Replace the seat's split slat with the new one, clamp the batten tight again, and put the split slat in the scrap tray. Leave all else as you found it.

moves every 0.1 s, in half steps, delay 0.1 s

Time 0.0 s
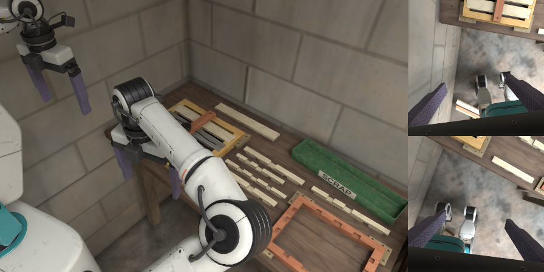C543 R465650365500600500591500458128e509597306 L404626414500600500591500459128e342582378

hold
B502500497
B506500489
B512500478
B518499467
B523499457
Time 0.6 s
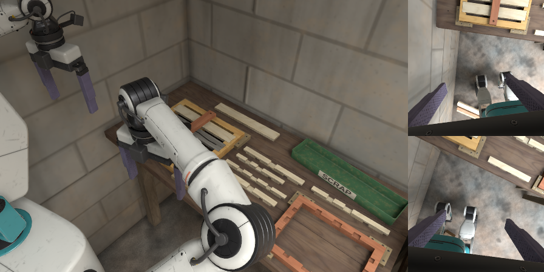C543 R470650365500600500588500453128e511597303 L412625418500600501588500453128e348582386

R502500499 L503500501 B528499449
R502500499 L503500501 B533499441
B536498434
B539497428
L501500497 B541497425
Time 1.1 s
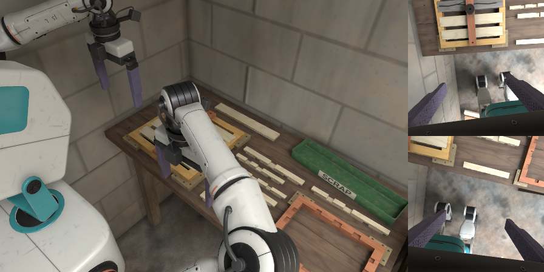C543 R492650361500600500575500434128e517597292 L448626426500600500575500434128e378582410

L502500499 B542497423
B542497422
B542497423
B541497425
B538497429
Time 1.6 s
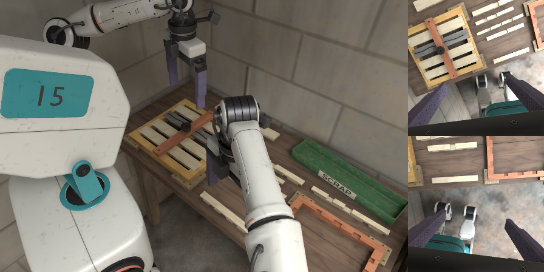C543 R517650350500600500553500415128e520597276 L494626425500600500553500415128e422582429

R499500498 B535498435
B532498442
B528499449
B522499458
B516499469
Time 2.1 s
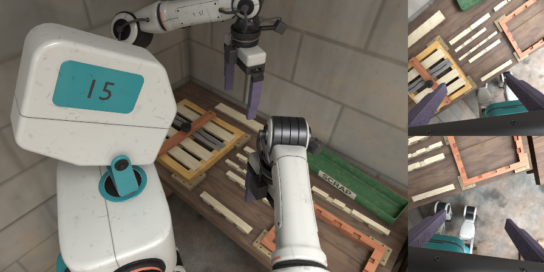C543 R532650337500600500533500406128e520597264 L525626415500600500533500406128e456582434

R498498501 L496498500 B511500480
B506500490
R499500503 L497500504 B501500500
L498500501 B500500509
B500500517
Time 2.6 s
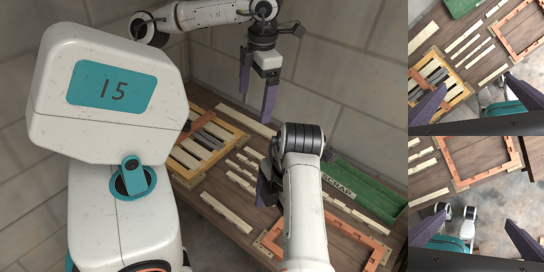C543 R534650335500600500531500405128e520597263 L529625414500600500531500405128e461582435

B500500524
R501500502 B500500532
L498500501 B500500539
B500500546
B500500552
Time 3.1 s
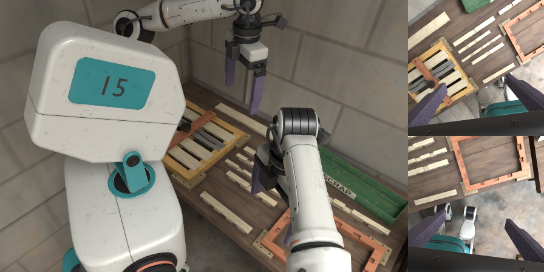C543 R535650348500600500543500410128e530597274 L520626425500600500543500410128e449582437

L498500501 B500500558
B500500564
B500500569
R499500503 B500500573
B500500576
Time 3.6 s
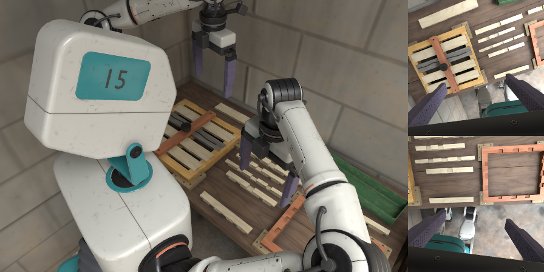C543 R532650371500600500564500423128e546597298 L498626442500600500564500423128e426582436

B500500579
B500500581
B500500582
B500500582
B500500582
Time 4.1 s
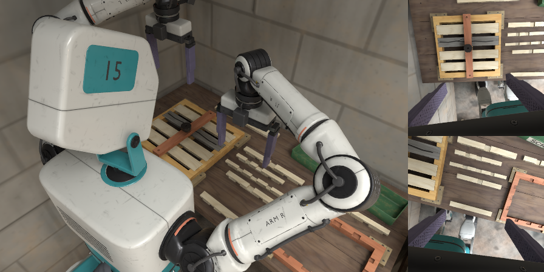C543 R520650397500600500584500446128e555597333 L466626454500600500584500446128e400582427

B500500581
B500500580
B500500577
B500500574
B500500570
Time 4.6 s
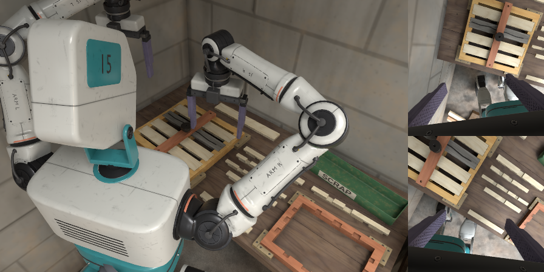C543 R501650418500600500596500474128e554597367 L433626457500600500597500474128e378582411

B500500565
B500500560
R502500499 B500500554
B500500548
B500500541
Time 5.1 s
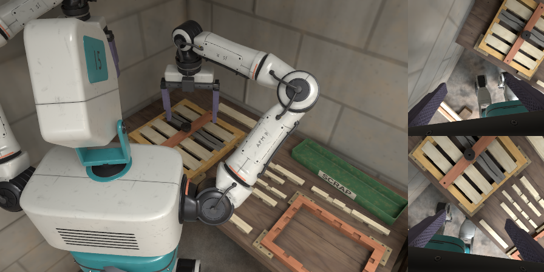C543 R484650429500600500600500496128e547597391 L409626452500600500600500496128e365582395

B500500534
B500500526
R502500499 L503500501 B500500519
B500500511
hold
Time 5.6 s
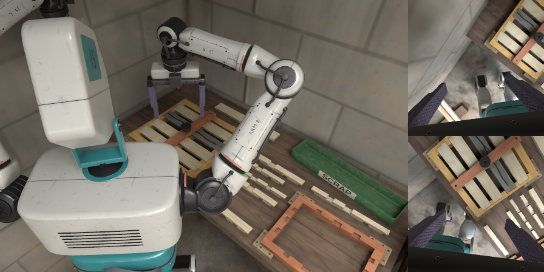C543 R477650433500600500600500505128e543597400 L400626449500600500600500505128e361582388

hold
R502518520500532500460
R501536538500566500460
R501548552500586500460e485494506
R501552556500594500500e481490506
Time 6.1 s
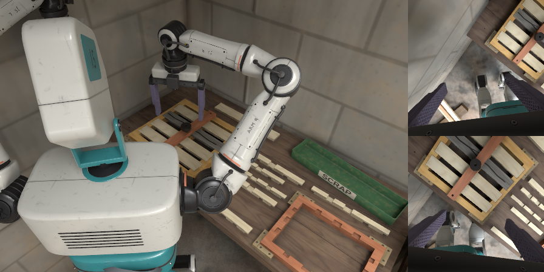C543 R477657440500600499593500464122e541596402 L400626449500600500600500505128e361582388

R502554558502598499460e479492512
R502556558503598501460e483506523
R502556558503598501500e484514529
R502556558502598499500e484520534
R501554556503600501500e486524537
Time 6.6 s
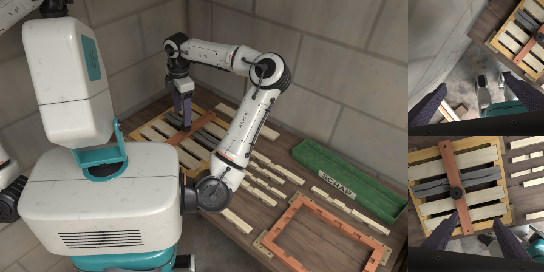C543 R478672456501600499526499404060e535598409 L400626449500600500600500505128e361582388

R501556556501600502500e489530538
R502558554501598502500e489534538
R501558552502596499500e488534536
R501552543502586499500e493536533
R501544531502570499500e495528523
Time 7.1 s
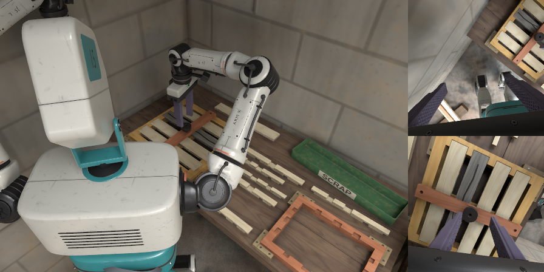C543 R478687470500600499441499420060e532607419 L400626449500600500600500505128e361582388

R501526515503540501500e498512508
R500508504
hold
hold
R500516500500500500492
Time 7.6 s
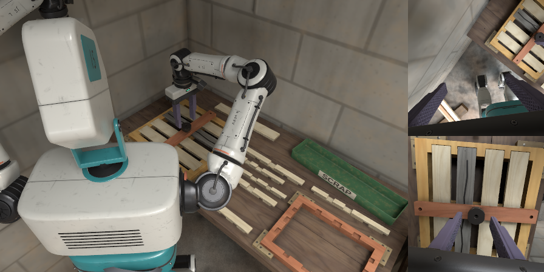C543 R478691472500600500427500431060e532609420 L400626449500600500600500505128e361582388

R499532498
R501540497e507522512
R502536499e509528513
R500526500e508522510
R498514501
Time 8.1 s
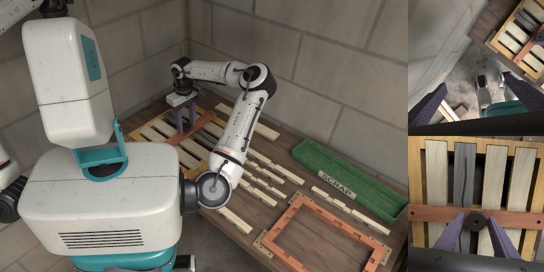C543 R478699471500600500427500431052e533614423 L400626449500600500600500505128e361582388

R500506500
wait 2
R500500500500500500460
R500500500500500500460
R500500500500500500460
hold
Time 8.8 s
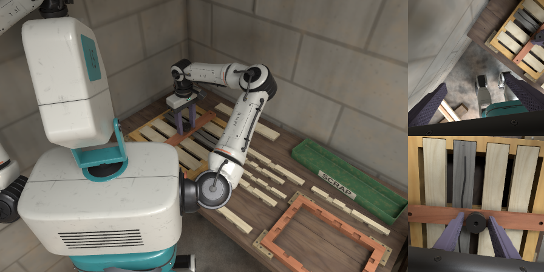C543 R478700471500600500427500431050e533615423 L400626449500600500600500505128e361582388

R500500500500500500460
R500500500500500500490
R500500500500500500490
R500500500500500500490
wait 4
R500500500500452500500
R500500500500402500500
R500500500500384500500
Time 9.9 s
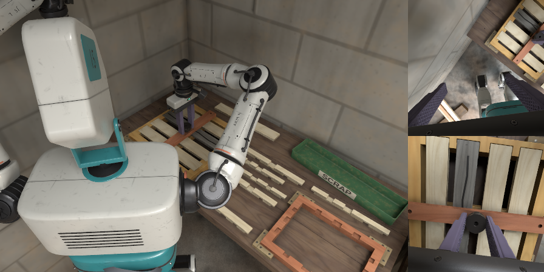C543 R478700471500600500446500416041e535617424 L400626449500600500600500505128e361582388

R500500500500384500500e506516506
R500500500499384498500
R499500498499384498500
R499500498500384500500
R499500498500384500500e505516504
